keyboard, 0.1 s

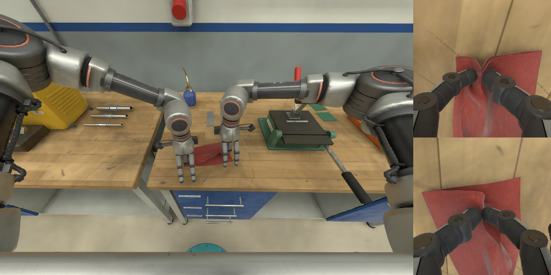R 85 477 368, 0 100 0, 14 0 -99, 0, tips 0 -10 146, 23 78 145, 0 7 148, -23 78 145. L -86 497 327, 0 100 3, -14 -3 99, 4, tips 0 9 146, 23 -100 132, 0 -12 149, -23 -103 129. Base. Head 0 48. Camera 521, 0 74 67, 100 0 0

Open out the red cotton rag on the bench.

L> x4 thumb 0 -6 -3 index 0 3 3 middle 0 10 -5 ring 0 3 2
